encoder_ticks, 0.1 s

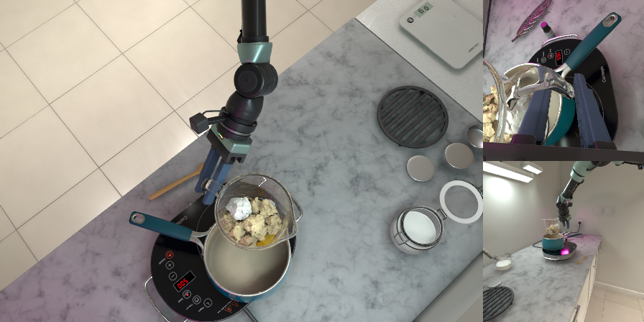R joints -35 101 127 84 11 29 117, 574 -156 256, 18 -71 -69, -92 14 -38, 25. Torso joints 829. Camera 847 -249 1089, -31 21 -93, 65 76 -4
1646,3193,3494,3002,2168,2381,3377,25,829

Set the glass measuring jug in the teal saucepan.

1680,3173,3490,2947,2165,2438,3463,18,831
